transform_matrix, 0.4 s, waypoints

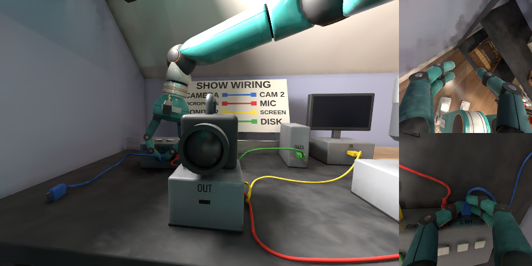R 627 -102 828, 4 21 -98, 27 94 21, 8, tips 0 -12 143, 12 10 144, -12 17 147. L 237 236 547, 68 -18 -72, 23 -87 44, 40, tips 0 29 145, 12 -28 146, -12 -28 146. Base. Camera 178 -33 938, 93 -35 -12, -35 -94 0
right matrix: -0.961 0.275 0.038 0.627 0.276 0.937 0.213 -0.102 0.023 0.215 -0.976 0.828; gripper: 0.008; thumb: 0.000 -0.012 0.143; index: 0.012 0.010 0.144; middle: -0.012 0.017 0.147
left matrix: 0.700 0.231 0.676 0.237 0.460 -0.870 -0.178 0.236 0.546 0.436 -0.715 0.547; gripper: 0.040; thumb: 0.000 0.029 0.145; index: 0.012 -0.028 0.146; middle: -0.012 -0.028 0.146
base: 0.000 0.000 0.000

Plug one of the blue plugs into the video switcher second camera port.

right matrix: -0.961 0.273 0.038 0.640 0.275 0.938 0.212 -0.106 0.022 0.214 -0.976 0.829; gripper: 0.000; thumb: 0.000 0.014 0.128; index: 0.012 -0.009 0.135; middle: -0.012 -0.010 0.134
left matrix: 0.700 0.231 0.676 0.237 0.460 -0.870 -0.179 0.236 0.547 0.436 -0.715 0.547; index: 0.012 -0.027 0.146; middle: -0.012 -0.028 0.147
